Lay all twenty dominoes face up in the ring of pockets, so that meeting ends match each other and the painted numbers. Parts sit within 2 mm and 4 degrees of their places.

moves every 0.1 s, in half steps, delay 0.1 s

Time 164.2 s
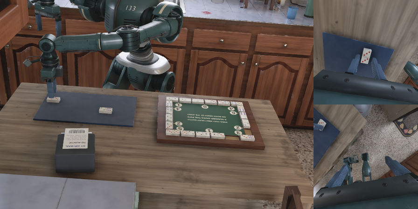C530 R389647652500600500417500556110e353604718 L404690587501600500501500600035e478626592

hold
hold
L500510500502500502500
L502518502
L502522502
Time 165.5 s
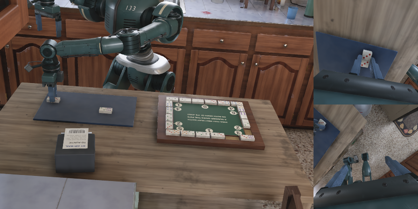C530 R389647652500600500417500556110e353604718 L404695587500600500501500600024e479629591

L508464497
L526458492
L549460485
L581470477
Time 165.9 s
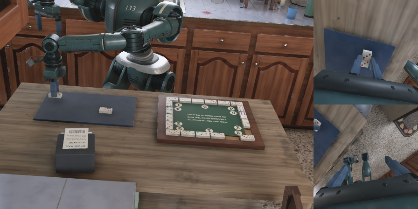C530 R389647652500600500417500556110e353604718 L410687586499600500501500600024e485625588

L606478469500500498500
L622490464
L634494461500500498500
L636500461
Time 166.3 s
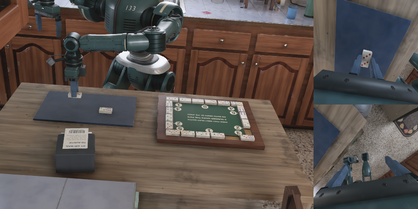C530 R389647652500600500417500556110e353604718 L431684579500600500501500600024e503622581

L638500459
L636502461500500498500
L636502461e625502518
L634502461e620500528
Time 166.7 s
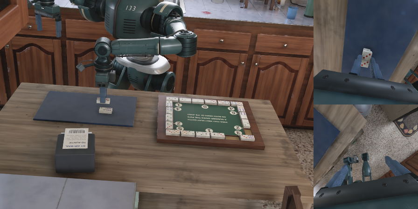C530 R389647652500600500417500556110e353604718 L460684570500600499501501600024e532623580

L634500459498500498500
L634500459
L634500459
L634500461
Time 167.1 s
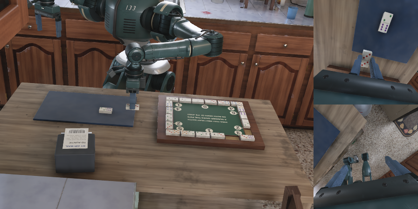C530 R389647652500600500417500556110e353604718 L494684560501600498501502600024e563625591

L632502461
L634502459
L632500459498502500500
L632500459
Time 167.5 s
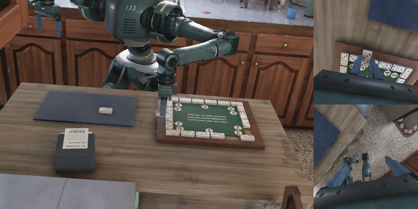C530 R389647652500600500417500556110e353604718 L519684553501600498501502600024e575627601

L634500459
L634502459
L633504457498500498500
L631506457
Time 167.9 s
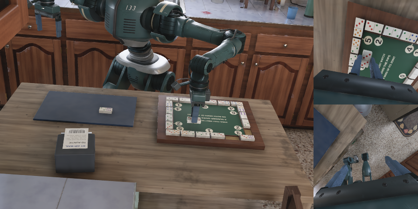C530 R389647652500600500417500556110e353604718 L548684544501600497502503600024e584629611

L626510460e507506510
L608514465e500506500
L588514472498500498500
L559514480
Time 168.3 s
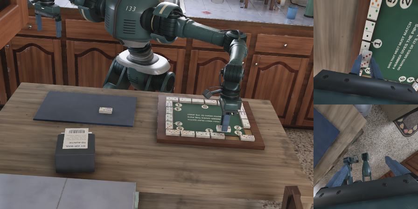C530 R389647652500600500417500556110e353605718 L574687537501600496501504600024e586630613

L533514488
L514508493
hold
hold
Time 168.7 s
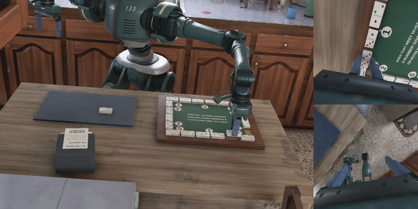C530 R389647652500600500417500556110e353605718 L581689534502600496502504600024e585630612

hold
hold
L500508500
L500514500
L500516500500502498500
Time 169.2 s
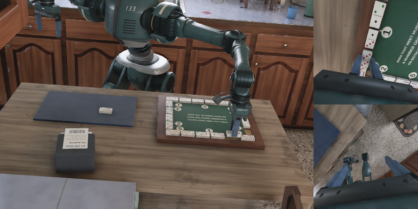C530 R389647652500600500417500556110e353605718 L581690534502600496502504600024e585630612

L500516500
L498510502
L496506502
L498504502504498502500
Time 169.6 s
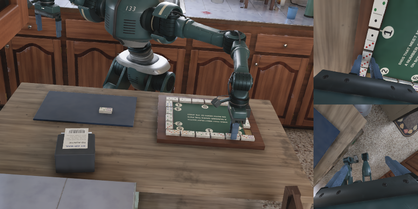C530 R389647652500600500417500556110e353605718 L581693535503600496503504600024e585630612

L500504500506500504500
L500504498506500504500
hold
hold
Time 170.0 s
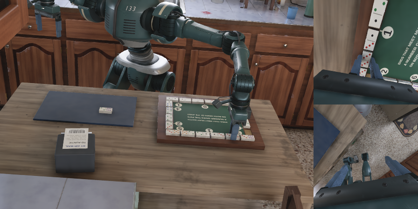C530 R389647652500600500417500556110e353605718 L581693535501600500502500600024e584630610

hold
L500502500498500500511
hold
hold
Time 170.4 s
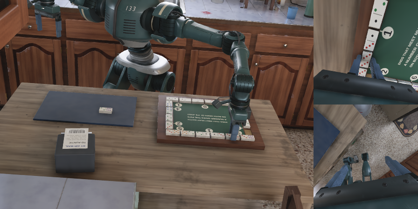C530 R389647652500600500417500556110e353605718 L581694535501600499502501600035e584630610

L500500500
L500492500
L498478500500498500500
L486468505500490500500
